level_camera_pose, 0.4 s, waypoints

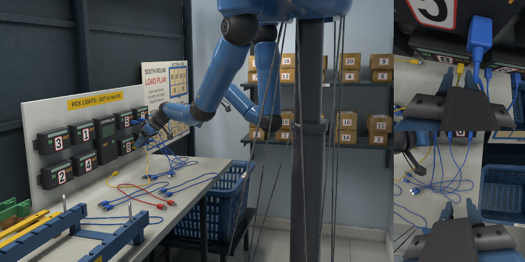R 1 309 1809, -50 86 4, 8 0 100, 34. L -279 388 1750, -63 74 23, 34 0 94, 30. Base. Camera 495, 0 19 98, 100 3 0
R500577702450586504508500600034 L430597688437574523534500594030 B500500500

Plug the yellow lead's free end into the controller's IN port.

R501577702450586504508500600034 L422599651444570543560499580030
